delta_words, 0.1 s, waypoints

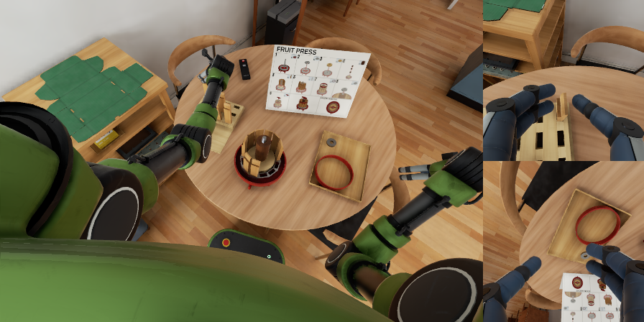R 552 619 250, -3 95 32, -100 0 -9, 55, tips 0 -36 145, 12 36 147, -12 35 147. L -171 709 776, -60 71 37, 52 0 85, 21, tips 0 19 145, 12 -18 146, -12 -19 146. Base. Camera 1619, 0 91 42, 100 0 0

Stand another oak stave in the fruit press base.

R right 0 tipaway 0 open 1t500499500i500500499m500500499 L left 1 down 17 away 5 tipaway 0 close 1t500500500i500500500m500500500 B500501501
